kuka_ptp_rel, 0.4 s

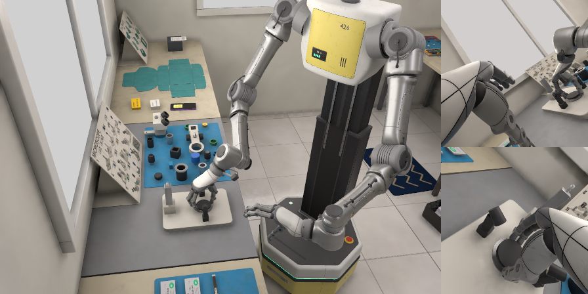R joints 27 16 -54 66 -7 -63 86, 654 -148 789, 1 1 -100, 91 -40 1, 51, tips 13 15 134, 25 83 135, 6 83 135, -11 47 60. L joints 25 23 -8 63 112 -62 -92, 672 157 927, 30 -68 -67, -27 61 -74, 104, tips 9 10 133, 25 -112 135, 6 -113 135, -11 -113 131. Torso joints 917. Base. Camera 1396 696 1891, -57 -57 -59, -71 70 1

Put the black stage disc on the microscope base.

R: GRIP(54.1)
R: SET_thumb({thumb_x -0.3, thumb_y -8.1, thumb_z -0.9})
R: SET_index({index_x 0.1, index_y 5.1, index_z 0.1})
R: SET_middle({middle_x 0.0, middle_y 3.0, middle_z 0.0})
